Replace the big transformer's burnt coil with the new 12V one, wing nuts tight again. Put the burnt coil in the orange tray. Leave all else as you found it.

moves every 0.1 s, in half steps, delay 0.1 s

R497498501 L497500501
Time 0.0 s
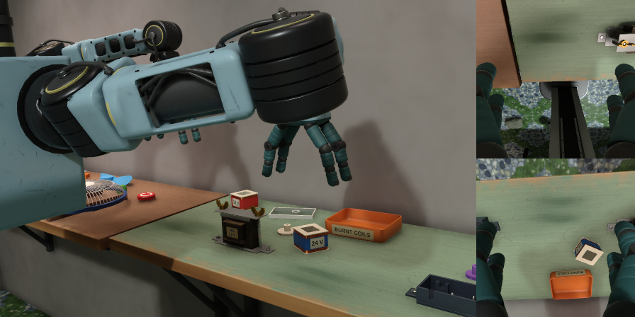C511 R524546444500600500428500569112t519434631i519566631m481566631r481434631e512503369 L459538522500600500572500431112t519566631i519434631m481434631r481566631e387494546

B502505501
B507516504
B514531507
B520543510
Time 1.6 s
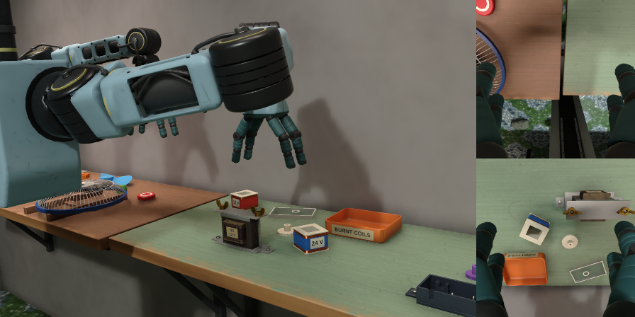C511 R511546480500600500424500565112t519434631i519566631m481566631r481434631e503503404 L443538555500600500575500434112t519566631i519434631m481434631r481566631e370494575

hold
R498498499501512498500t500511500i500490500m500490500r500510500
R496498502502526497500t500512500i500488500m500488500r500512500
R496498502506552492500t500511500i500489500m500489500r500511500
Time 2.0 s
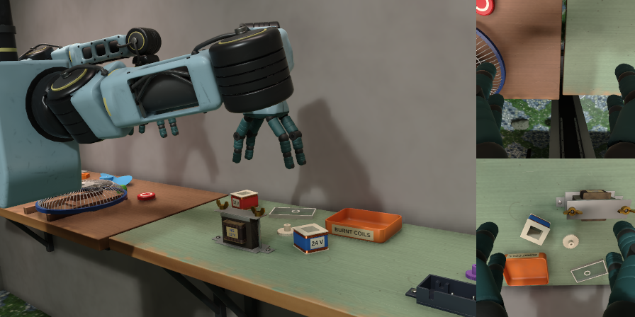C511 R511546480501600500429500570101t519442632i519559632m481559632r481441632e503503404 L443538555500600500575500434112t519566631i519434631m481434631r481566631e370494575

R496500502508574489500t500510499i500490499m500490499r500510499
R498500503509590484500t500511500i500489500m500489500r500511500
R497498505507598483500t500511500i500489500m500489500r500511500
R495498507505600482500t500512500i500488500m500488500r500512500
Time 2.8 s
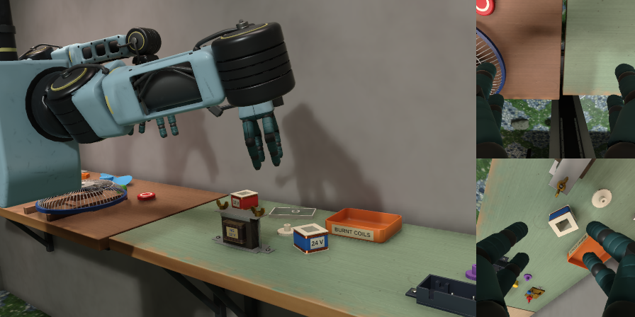C511 R511546481520598493530501595050t519469631i519535631m481535631r481465631e504500409 L443538555500600500575500434112t519566631i519434631m481434631r481566631e370494575

R498500506492602484500t500504500i500495500m500495500r500505500e512470562
R498500506489602485500t500501500
R500502507488602486500t500508499i500491498m500491498r500509498
R500514507484602488500t500501500i500498500m500498500r500502500
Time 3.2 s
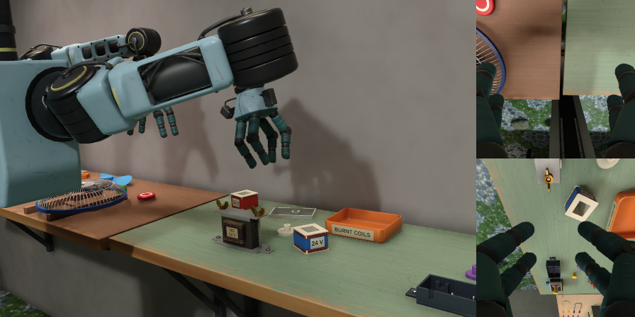C511 R512546482519595474579501561040t519473631i519529631m481529631r481471631e506496420 L443538555500600500575500434112t519566631i519434631m481434631r481566631e370494575

R500530507483602490500t500506499i500490498m500490498r500510498e507492566
R500552507482600495500t500497500i500502500m500502500r500498500e507502563
R503564507482596497500t500498500
R502564504486584500500
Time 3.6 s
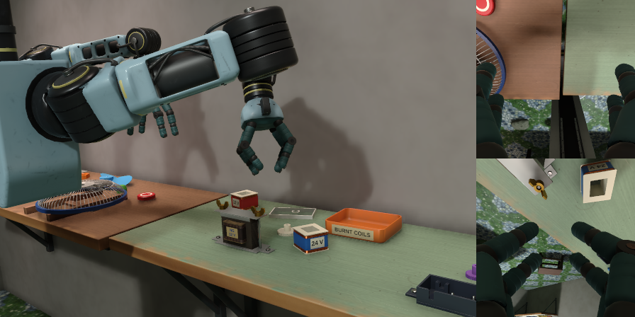C511 R512554483501590457600501505034t519474631i519525630m481525630r481475630e508496430 L443538555500600500575500434112t519566631i519434631m481434631r481566631e370494575

R502556501488568499500
R500540500493544500500
R498526499
R497512500500508500500
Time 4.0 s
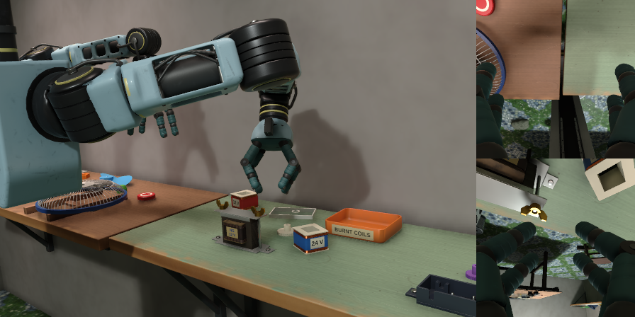C511 R512562484486588454596501473038t519473631i519527631m481527631r481473631e509499434 L443538555500600500575500434112t519566631i519434631m481434631r481566631e370494575

hold
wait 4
R497498498
hold
hold
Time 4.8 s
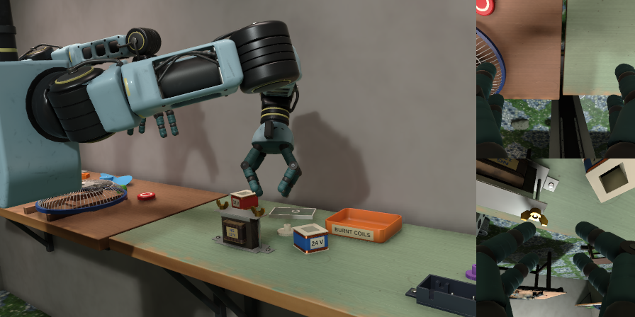C511 R512562484486588454596500472038t519473631i519527631m481527631r481473631e509499434 L443538555500600500575500434112t519566631i519434631m481434631r481566631e370494575

R496498499
hold
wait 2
R497510500
R499520502498500499500
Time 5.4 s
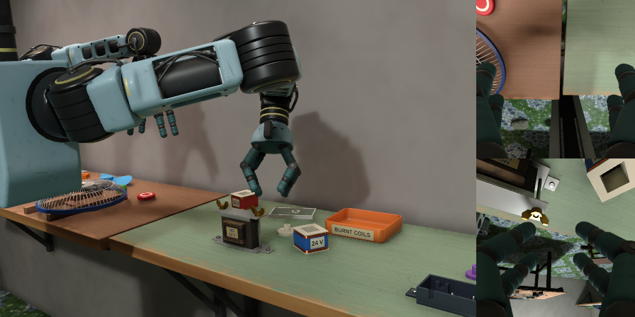C511 R511563484486588454596500472038t519473631i519527631m481527631r481473631e509500434 L443538555500600500575500434112t519566631i519434631m481434631r481566631e370494575

R499530502
R499532502
R497528500
R496520499
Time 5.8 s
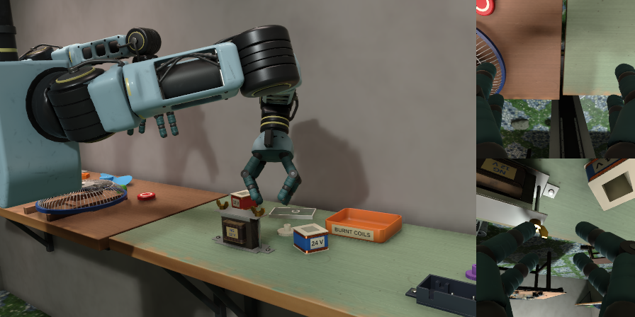C511 R512568484486588454596500472038t519473631i519527631m481527631r481473631e509501436 L443538555500600500575500434112t519566631i519434631m481434631r481566631e370494575

R486510495
R477502494
R471498489e500496490
R473498483e499494487
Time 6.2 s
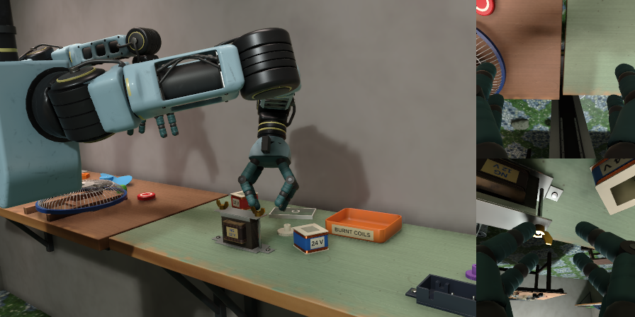C511 R509569483487588454596500472037t519474631i519527631m481527631r481473631e509502434 L443538555500600500575500434112t519566631i519434631m481434631r481566631e370494575

R480498473
R488498465
R498498462t500498500
R504498463
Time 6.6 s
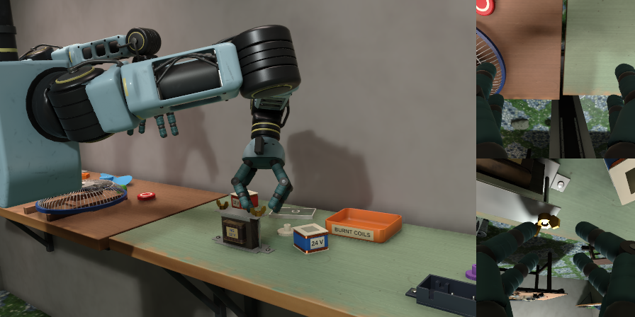C511 R507569478487588454596500472038t519473631i519527631m481527631r481473631e509502429 L443538555500600500575500434112t519566631i519434631m481434631r481566631e369494575

R503500475
hold
hold
Rt500502500
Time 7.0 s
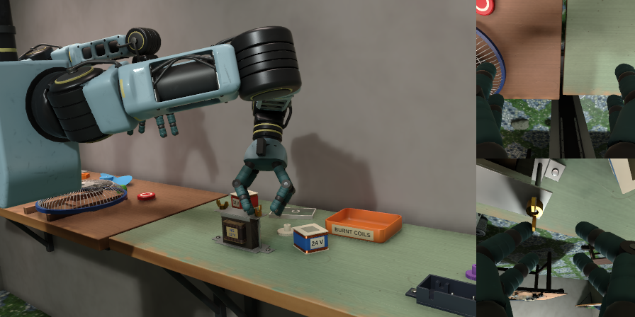C511 R507569475486588454596500472040t519471631i519527631m481527631r481473631e509502426 L443538555500600500575500434112t519566631i519434631m481434631r481566631e370494575

hold
R502498497
R521498488t499503500
R540498484
R547498503
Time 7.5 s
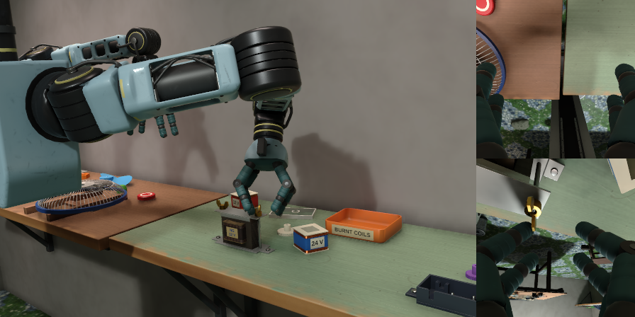C511 R509569475486588454596500472039t518472631i519527631m481527631r481473631e509502425 L443538555500600500575500434112t519566631i519434631m481434631r481566631e370494575

R536498528t500503500
R513498551
R490498559
R465500549t501501500e498490548
